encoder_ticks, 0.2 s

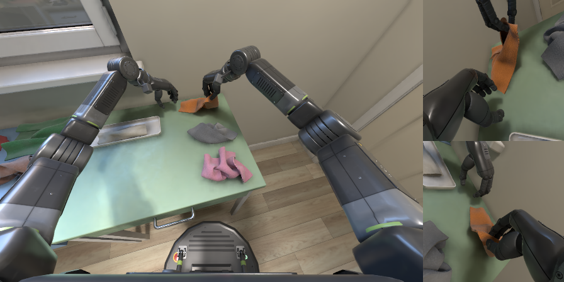R joints 79 14 -59 64 68 -63 -8, 652 3 877, 5 7 -100, 64 76 8, 3, tips 19 42 122, 20 60 125, 5 60 124, -13 58 122, -28 59 110. L joints 68 29 -43 65 69 -71 -29, 657 195 838, 3 0 -100, -66 75 -2, 43, tips 15 -19 124, 21 -76 125, 4 -77 125, -13 -77 122, -27 -79 109. Torso joints 215. Base. Head 0 48. Camera 131 1 1290, 57 0 -82, 0 -100 0
2943,2206,1373,2780,2824,1331,1953,3,19,42,122,20,60,125,5,60,124,-13,58,122,-28,59,110,2826,2377,1564,2791,2836,1235,1719,43,15,-19,124,21,-76,125,4,-77,125,-13,-77,122,-27,-79,109,215,0,0,2048,2049,2594

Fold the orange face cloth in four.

2942,2205,1373,2778,2823,1333,1951,0,17,52,118,20,53,122,4,59,124,-13,58,122,-27,59,110,2853,2323,1546,2713,2821,1247,1687,40,15,-19,124,21,-75,125,4,-76,125,-13,-76,122,-27,-78,109,215,0,0,2048,2050,2594
